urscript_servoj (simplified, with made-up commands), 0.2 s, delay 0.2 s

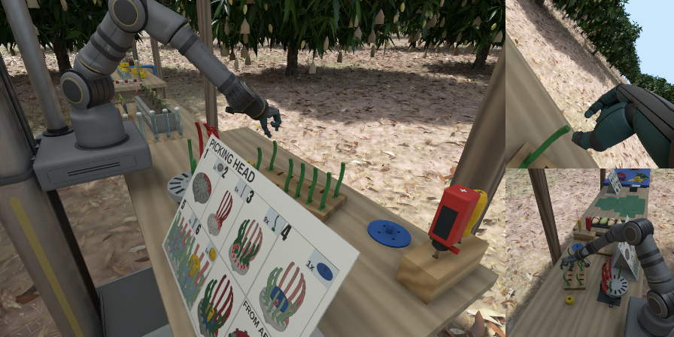R joints 47 39 15 99 81 35 -123, 556 -182 171, 31 10 -95, 90 29 32, 15, tips 13 20 104, 13 59 105, 5 36 62. Torso joints 591. Base. Camera 72 -899 479, 44 77 -46, 87 -49 0
servoj([0.8193, 0.6747, 0.2534, 1.7320, 1.4168, 0.6115, -2.1515])
rq_move(208)
set_thumb([0.013, 0.020, 0.104])
set_index([0.013, 0.059, 0.105])
set_middle([0.005, 0.036, 0.062])
set_torso([0.591])
set_base([0.000, 0.000, 0.0000])

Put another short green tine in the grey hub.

servoj([0.8123, 0.7433, 0.2767, 1.7146, 1.4790, 0.5731, -2.2377])
rq_move(209)
set_index([0.013, 0.058, 0.105])
